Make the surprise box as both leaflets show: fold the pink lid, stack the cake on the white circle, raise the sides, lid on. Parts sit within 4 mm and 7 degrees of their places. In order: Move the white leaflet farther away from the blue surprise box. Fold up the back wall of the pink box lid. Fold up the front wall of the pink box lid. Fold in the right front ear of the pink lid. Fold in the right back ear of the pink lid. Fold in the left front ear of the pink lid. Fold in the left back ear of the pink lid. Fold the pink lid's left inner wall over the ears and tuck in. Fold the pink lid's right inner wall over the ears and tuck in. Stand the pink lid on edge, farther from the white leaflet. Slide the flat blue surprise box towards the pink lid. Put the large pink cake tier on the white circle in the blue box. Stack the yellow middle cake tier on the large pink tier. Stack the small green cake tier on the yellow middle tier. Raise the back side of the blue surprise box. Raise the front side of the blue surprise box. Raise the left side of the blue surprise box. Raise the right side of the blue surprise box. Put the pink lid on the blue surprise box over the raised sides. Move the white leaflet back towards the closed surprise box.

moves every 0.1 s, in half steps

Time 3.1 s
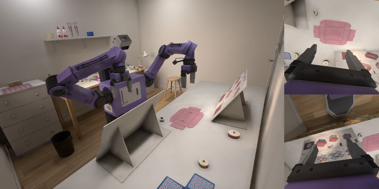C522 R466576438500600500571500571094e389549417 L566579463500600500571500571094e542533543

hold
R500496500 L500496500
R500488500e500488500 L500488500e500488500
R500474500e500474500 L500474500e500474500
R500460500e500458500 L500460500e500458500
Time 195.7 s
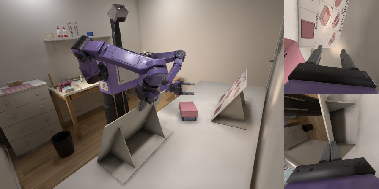C522 R491580399463587532567549444007e437509413 L582593482590500457501400501060e575547562

hold
hold
hold
R500498500500500500523
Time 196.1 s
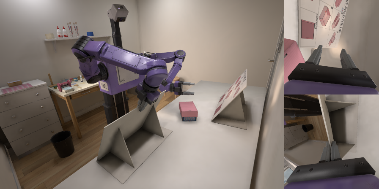C522 R491581399463587532567549444007e437509413 L582593482590500457501400502060e575547562

hold
hold
hold
R500498500499500501520
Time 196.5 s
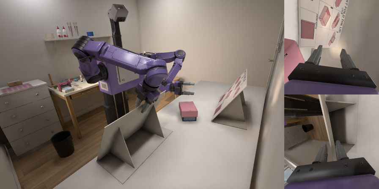C522 R491581399463587532567549444030e437509413 L582593482590500457501400502060e575547562

R503490497
R508478491
R519456483
R528436477
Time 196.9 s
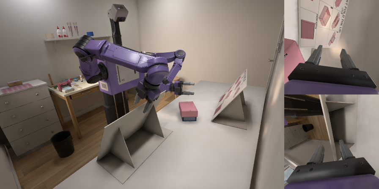C522 R492577398462587532567549444050e439508414 L582593482590500457501400502060e575547562

R532430475e545488531
R529434478e549488538
R519456485e538490530
hold
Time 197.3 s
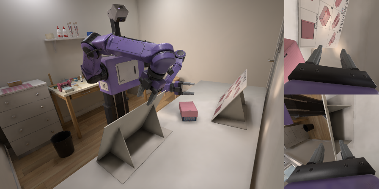C522 R497567394462587532567549444050e446506419 L582593482590500457501400502060e575548562

hold
hold
hold
L512498514e499480510
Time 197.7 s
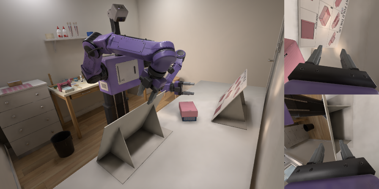C522 R497566394462587532567549444050e447506420 L582593482590500457501400502060e575547562

L528496532e495462523
L550492558e488428539
L564490577e480404544
L573490586e473394538
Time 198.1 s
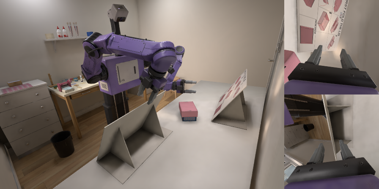C522 R497566394462587532567549444050e447506420 L589592490590500456500400502060e573537567

L570490583e469396521
L555490564e473418505
L539492546e480444498
L520496525e490472496
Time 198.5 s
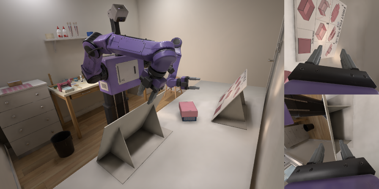C522 R497566394462587532567549444050e447506420 L599591501590500456501400502060e569522569

hold
hold
hold
hold
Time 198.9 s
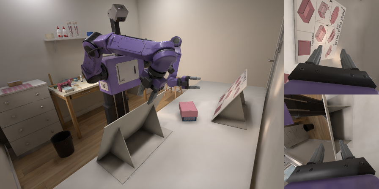C522 R497566394462587532567549444050e447506420 L600591503590500457501400502060e568520569

hold
hold
hold
hold
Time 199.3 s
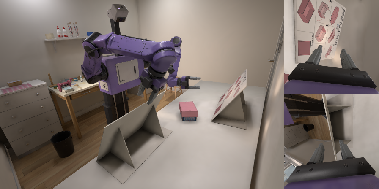C522 R497566394462587532567549444050e447506420 L600591503590500457501400502060e568521569

hold
hold
hold
hold
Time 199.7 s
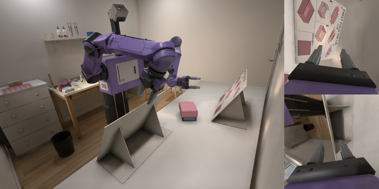C522 R497566394462587532567549444050e447506420 L600591503590500457501400502060e568521569

done
